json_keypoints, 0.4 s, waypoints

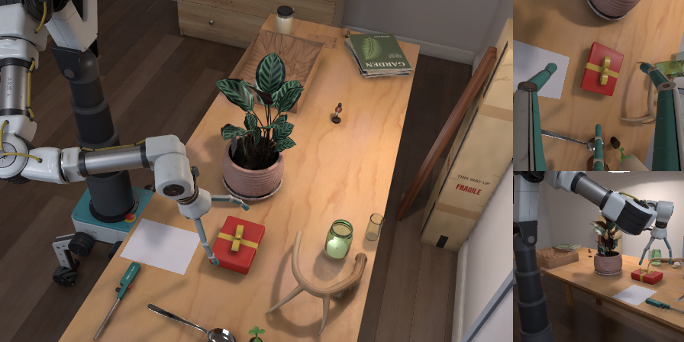R 555 -393 161, 25 30 -92, 94 -31 15, 175, tips 0 -96 200, 83 48 200, -83 48 200. Base. Camera 811 -1207 1270, -13 68 -72, 97 23 4
{"arm": {"points": [525.8, -428.2, 271.8, 463.9, -362.9, 146.0, 647.0, -422.6, 176.0], "thumb": [0.0, -96.2, 199.6], "index": [83.3, 48.0, 199.6], "middle": [-83.3, 48.0, 199.6]}, "base": [0.0, 0.0, 0.000]}

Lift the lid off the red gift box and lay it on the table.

{"arm": {"points": [636.7, -329.5, 229.2, 539.7, -321.3, 109.1, 733.9, -337.7, 109.2], "index": [83.2, 48.0, 199.6], "middle": [-83.2, 47.9, 199.6]}}
